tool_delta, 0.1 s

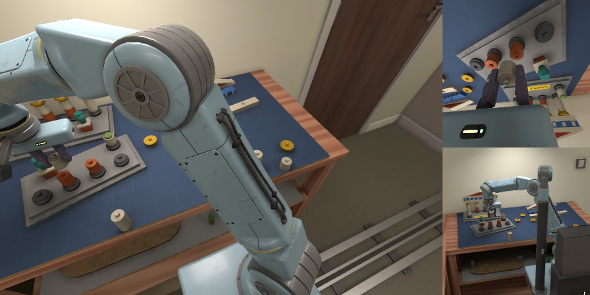R -379 374 288, 0 100 0, -92 0 -38, 27. Base. Camera 505, 0 75 66, 100 0 0

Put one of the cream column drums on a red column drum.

R501513511499500500486
